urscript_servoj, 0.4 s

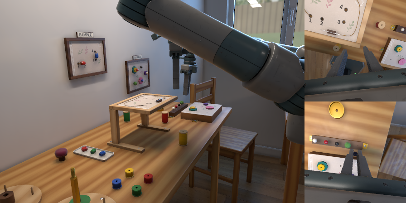R joints 101 29 -96 80 -84 86 -145, 723 -167 98, 10 3 -99, 28 -96 0, 12. L joints 126 36 -106 110 119 -87 108, 524 158 213, 0 0 -100, 63 -77 0, 51. Torso joints 554. Base. Camera -62 858 380, 70 -67 -25, -70 -72 -3
servoj([1.7709, 0.5004, -1.6705, 1.3951, -1.4601, 1.5045, -2.5393]) # right
rq_move(231) # right
servoj([2.2005, 0.6210, -1.8465, 1.9135, 2.0793, -1.5110, 1.8902]) # left
rq_move(154) # left
set_torso([0.554])
set_base([0.000, 0.000, 0.0000])

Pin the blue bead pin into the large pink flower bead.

servoj([1.8086, 0.5771, -1.6881, 1.6270, -1.4481, 1.4898, -2.3879]) # right
rq_move(255) # right
servoj([2.1997, 0.6214, -1.8471, 1.9162, 2.0778, -1.5091, 1.8919]) # left
set_torso([0.555])
